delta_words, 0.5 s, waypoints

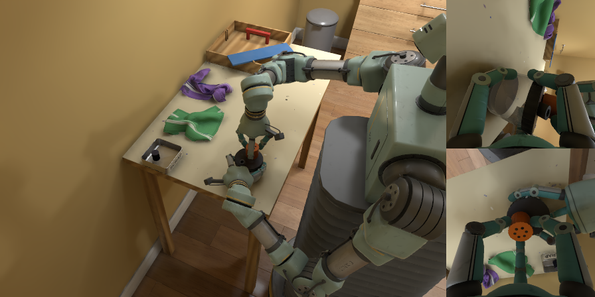R 81 844 747, 0 100 1, -94 0 -33, 37, tips 0 -26 146, 23 14 146, -24 13 146. L 34 917 738, 1 42 91, -48 -79 38, 69, tips 0 22 145, 17 -5 143, -77 -40 141. Base. Camera 961, -1 75 66, 100 1 0

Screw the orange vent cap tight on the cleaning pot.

R left 1 up 1 away 1 ccw 46 open 14t500493500i506503500m495503500 L right 1 down 3 tipright 1 close 15t498482491i484490496m539525507 B500500500
